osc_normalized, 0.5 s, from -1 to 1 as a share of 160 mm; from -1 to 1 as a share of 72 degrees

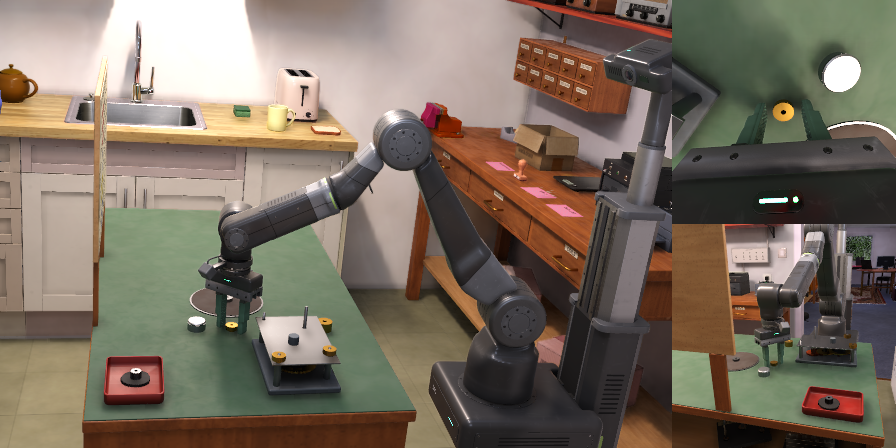R 621 -105 15, -1 0 -100, 79 -61 0, 42. Base. Camera 733 1509 798, -18 -93 -32, -98 15 10

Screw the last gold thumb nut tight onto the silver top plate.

[-0.003, 0.000, -0.003, 0.000, 0.000, 0.000, 0.83, 0.000, 0.000, 0.000]
